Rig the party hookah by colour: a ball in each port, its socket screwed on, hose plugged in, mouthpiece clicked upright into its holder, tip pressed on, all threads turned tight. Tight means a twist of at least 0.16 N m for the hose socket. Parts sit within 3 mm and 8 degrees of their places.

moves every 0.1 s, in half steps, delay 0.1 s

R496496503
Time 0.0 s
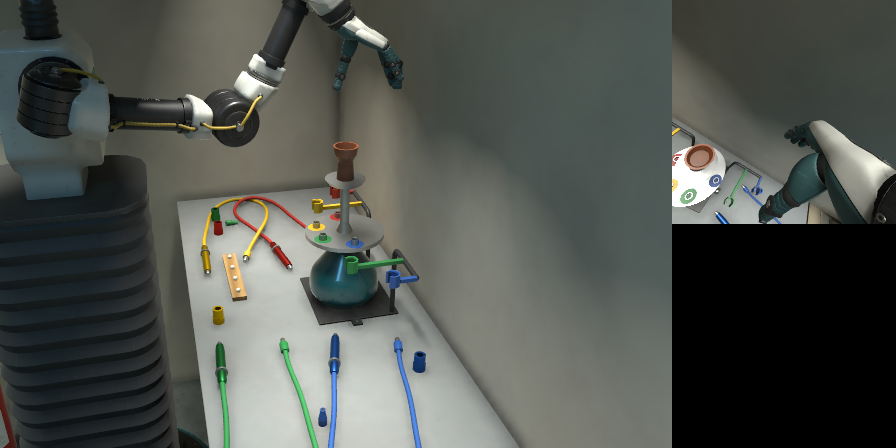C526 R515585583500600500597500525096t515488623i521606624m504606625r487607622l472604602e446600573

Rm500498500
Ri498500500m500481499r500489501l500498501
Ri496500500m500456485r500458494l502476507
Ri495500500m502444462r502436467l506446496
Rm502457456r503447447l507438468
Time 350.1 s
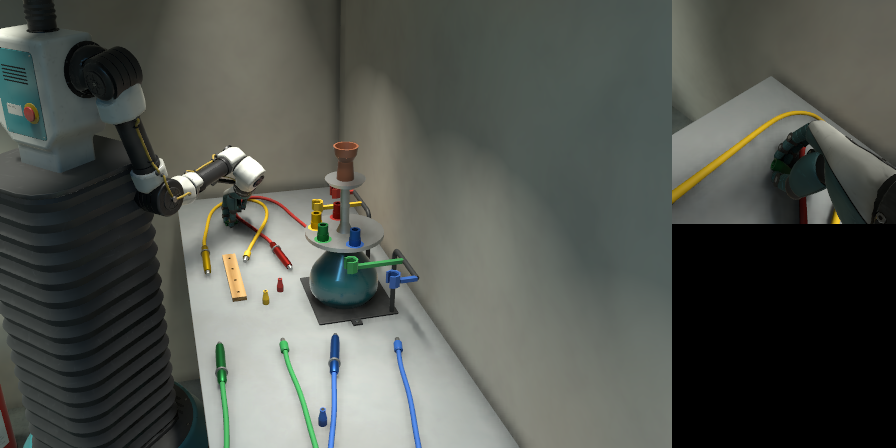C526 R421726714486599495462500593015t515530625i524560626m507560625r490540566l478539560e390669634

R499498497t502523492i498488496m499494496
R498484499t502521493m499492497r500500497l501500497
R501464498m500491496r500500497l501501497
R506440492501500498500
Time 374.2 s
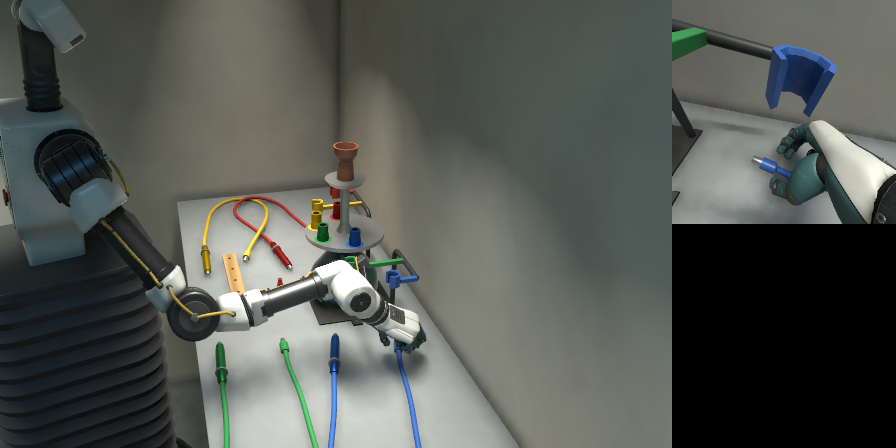C526 R535721552500593536600500498034t515522624i524572626m507571625r490541566l479539559e431680520

R499522511
R496512507
R496504503
hold
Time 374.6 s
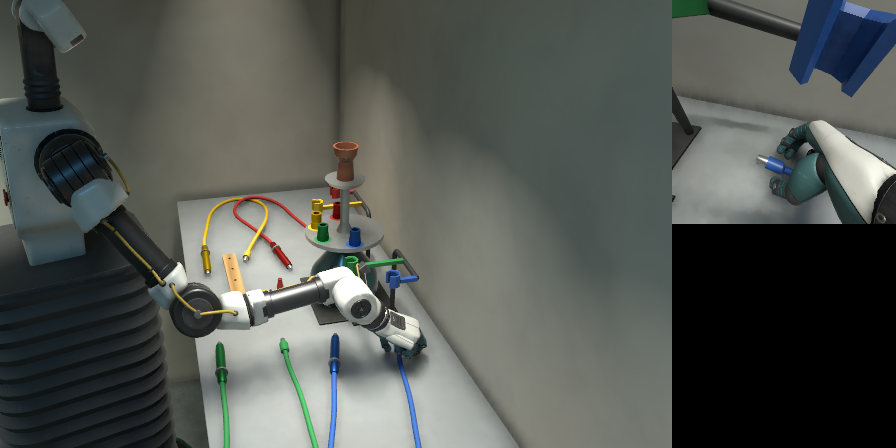C526 R536726554501593535600500498034t515522624i524572626m507571625r490541566l479539559e431680524

hold
Rt500505500i500494500m500496501
hold
Ri500494500
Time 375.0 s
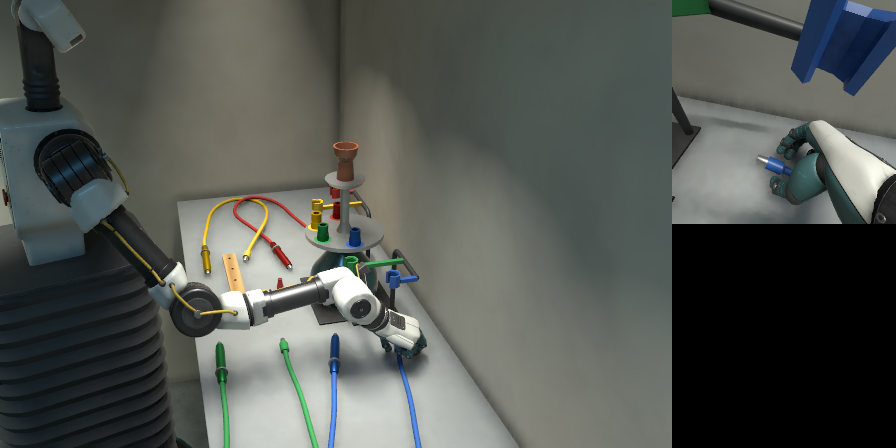C526 R536726554502594535600499497030t515524624i524569626m507569625r490541566l479539559e431681524

Rt500504500i500494500m499495500
Rt500504500i500494500
Rt500504500i500494500m500495500
Rt500504500i500493499m500496500
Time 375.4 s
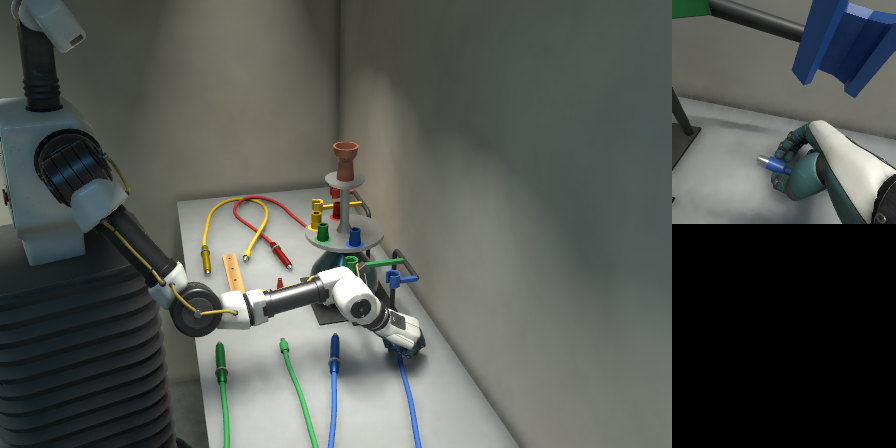C526 R536726554502593535600499498019t515529624i524562626m506565625r490541566l479539559e431680524

Rt500499500i500498499m500496500
Rm500496501
Rm500496501
Ri499500500m500496501
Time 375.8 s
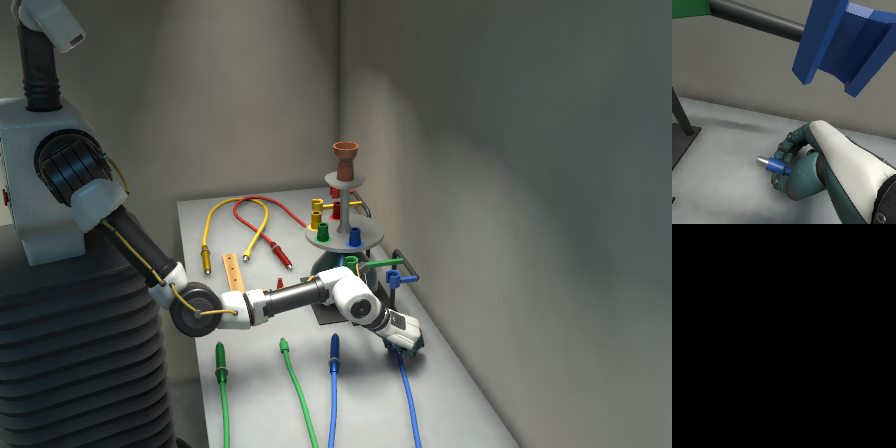C526 R536726554502593535600499498017t514528625i524560625m507561625r490541566l479539559e431680524

Rm500495500
Rm500494500
R493504501501500503500t501504499i500499500m499498499
Rt501511498i500497499m499497498r500500499l500500499
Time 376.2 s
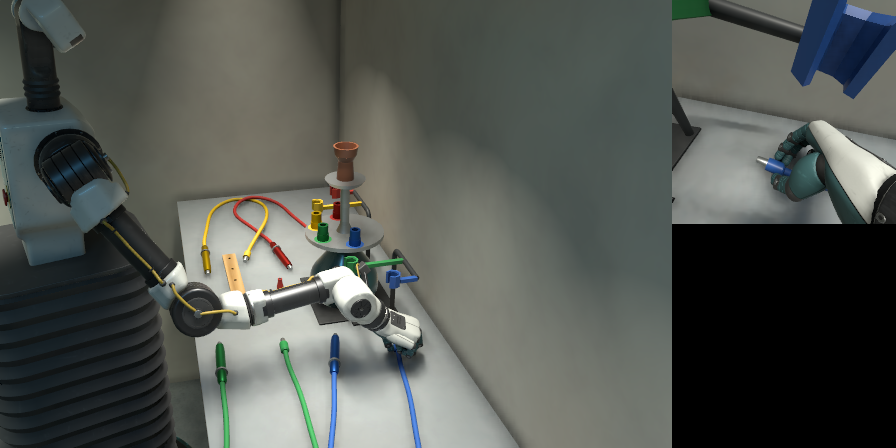C526 R537725554502593535600499498017t515527625i523560625m507558626r490541566l479539559e431680524

Rt501516496i499494498m499495497r500500497l500500497
R490500493499496502500t501516496i499494498m499494497
R481494479499488502500t501514496i499493498m499492497r500500497
R475492469500482500500r500500497l501501498
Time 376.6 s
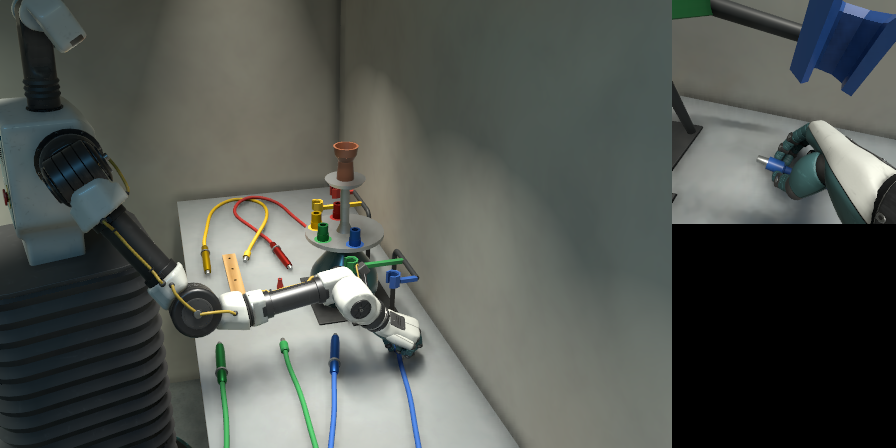C526 R536725553500593536600500500013t515531624i524559625m506559625r490541563l479539557e431680524

R474498467500480500500t502514496l501501498
R481502476500484500500t501510497i499495498m500495498r500500497l501501498
R489500487r500500497l500500498
Rt501512497m500494498l500500498
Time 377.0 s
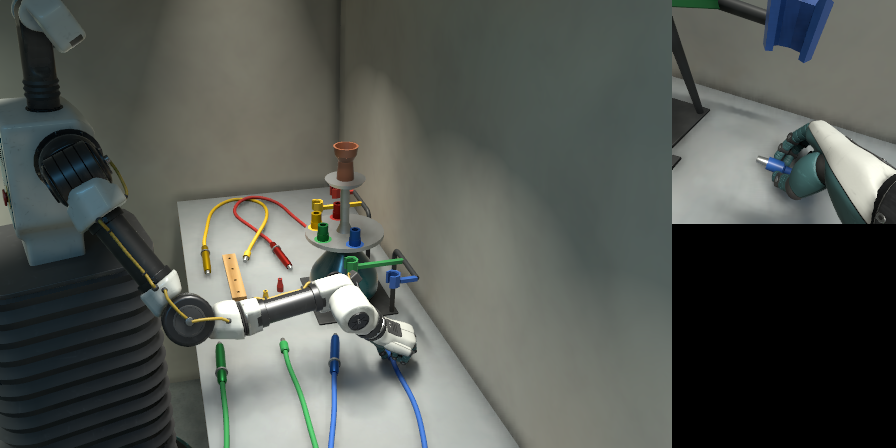C526 R531725548496593535599499512013t515531624i524559625m506558625r490541560l479540554e429680515

Rt502514496i499494498r500501497l500500498
Rt502515496i499493498m500493497l500501498
Rt502513497i499495499m500495498r499501499l500500499
R497498501t501504498i499502499m500502499r499500503l500500503
Rt500495500i499510500m500510500r499501505l500499504
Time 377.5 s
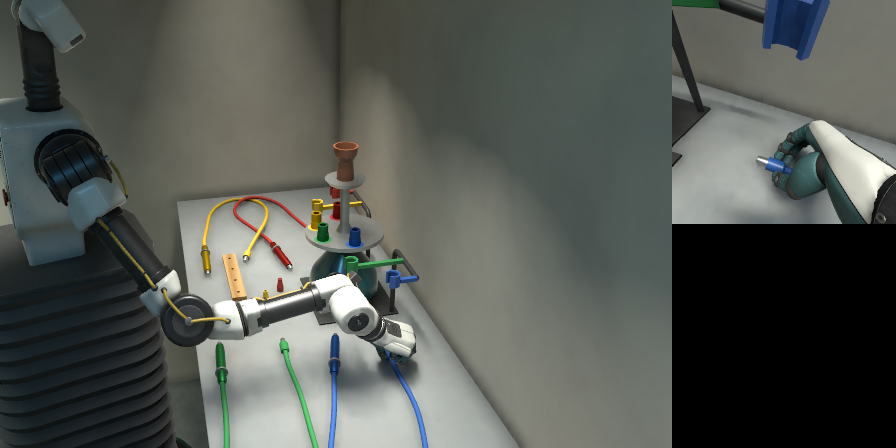C526 R531726547496594535599500512013t515531624i524559625m506558625r490541557l479541552e429679514

Rt500491500i501512500m500513500r500499507l500499507
R495484497t500490501i500511501m500512501r500500504
R490464488t500494500i500505500m500510501
R488444476496500495500t500498500m500503501r500500502
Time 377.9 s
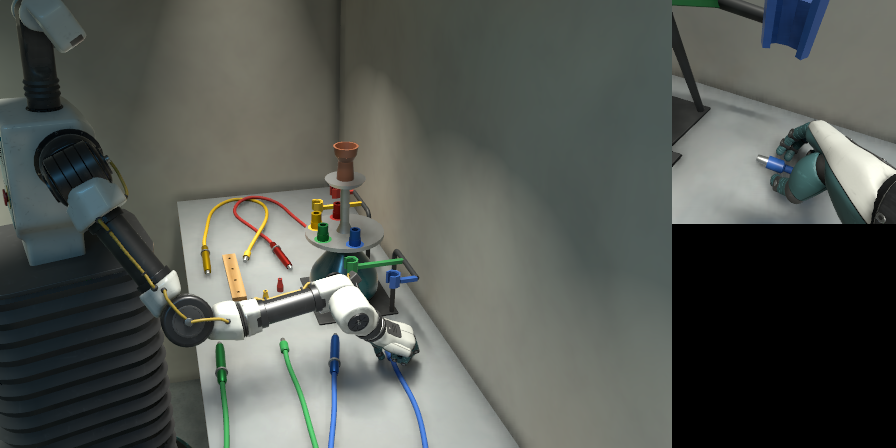C526 R531725547496594535599500512031t515524624i524570625m506570625r490541563l478539558e429679514

R490436463485500490500m500499500
R491448470475502483500
R488470492465504475500r500499501
R482496522465504473500
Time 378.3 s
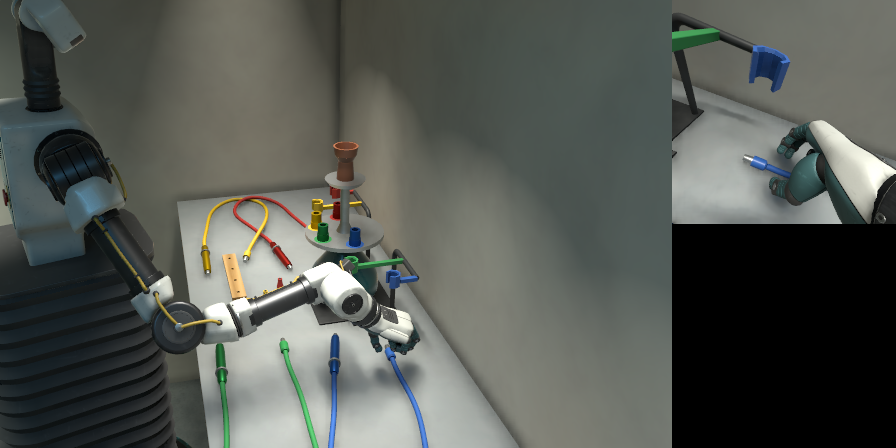C526 R530714540503597526599494512035t515522624i524571625m506572625r490541565l478539559e426678505

R473510549469504473500
R474512550477504479500
R484506530
hold
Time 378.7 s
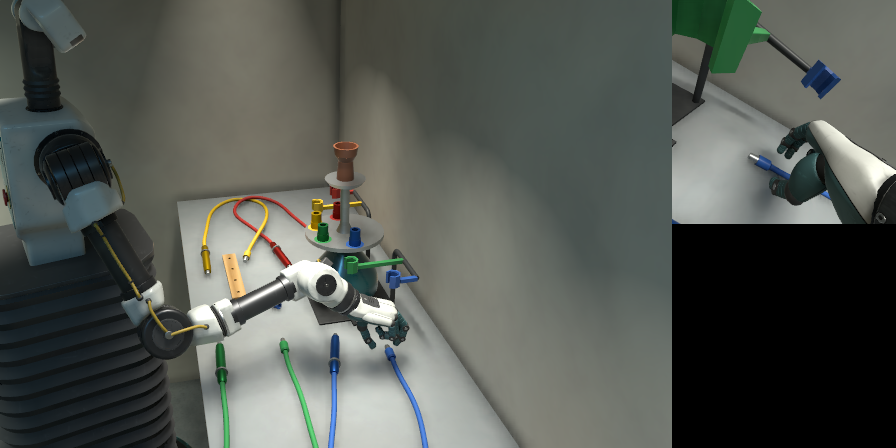C526 R526715546521598504597479511035t515522624i524571625m506572625r490540566l478539559e417688516

hold
hold
hold
hold
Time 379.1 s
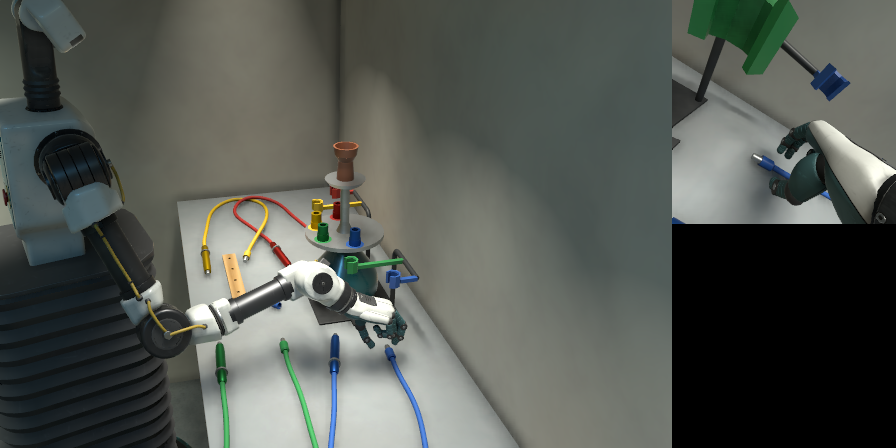C526 R526716547522598503597478511035t515522624i524571625m506572625r490540566l478539559e416688518

R499496502
hold
hold
hold
R512516502500496500500
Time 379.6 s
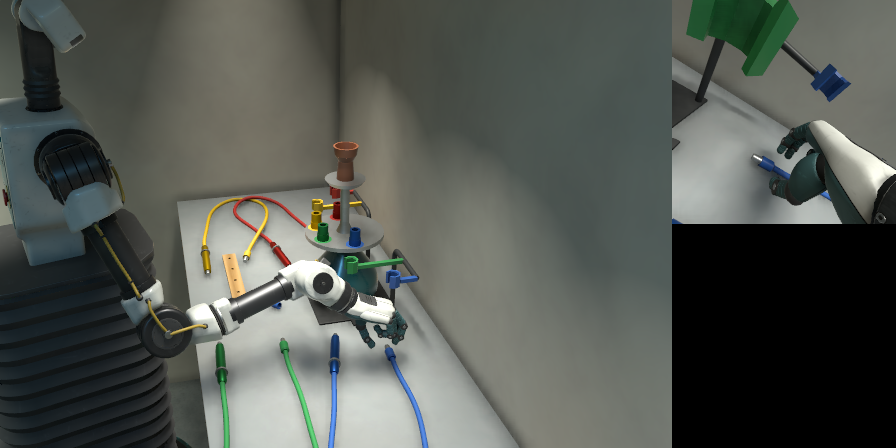C526 R526716547522598503597478512035t515522624i524571625m506572625r490540566l478539559e417688518

R526534502500494500500
R524542501500494500500
R514538503
R505524503
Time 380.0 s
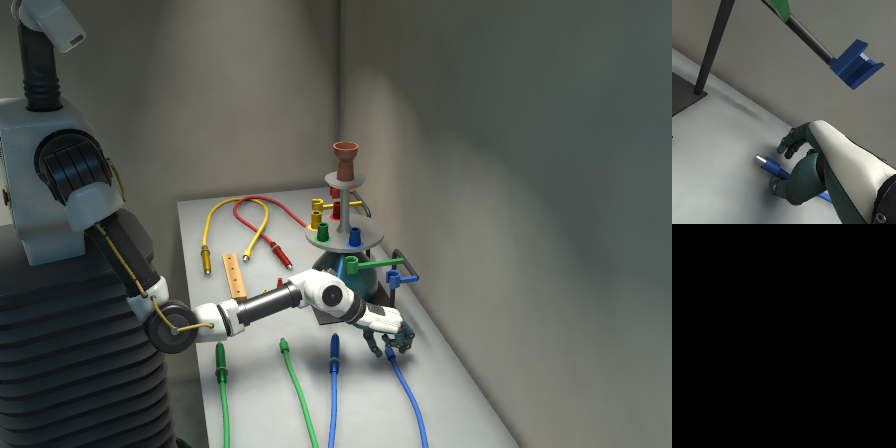C526 R530723547521598504596478515035t515522624i524571625m506572625r490540566l478539559e419687521

hold
hold
Rt500505500i500496500m500495500
hold
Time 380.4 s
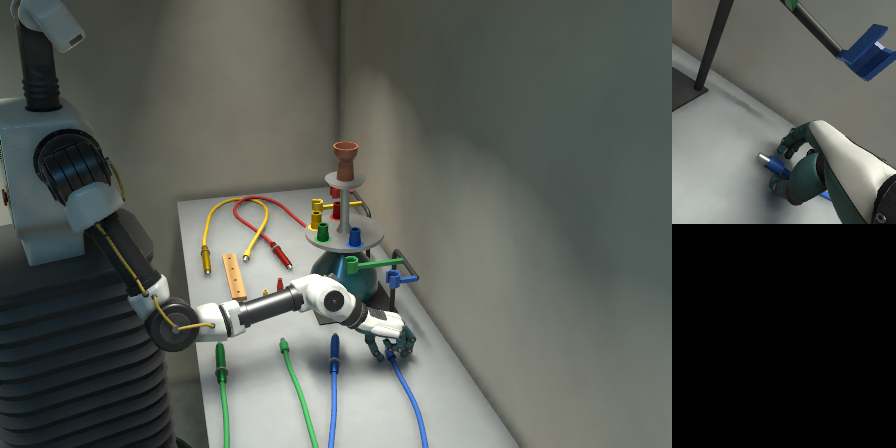C526 R531725548522598504596478515034t515522624i524571625m506571625r490540566l478539559e420687522

Rm500495500
Rt500504500i500496500m500495500
Rt500504500i500496500m500495500
Rt500504500i500496500m500495500
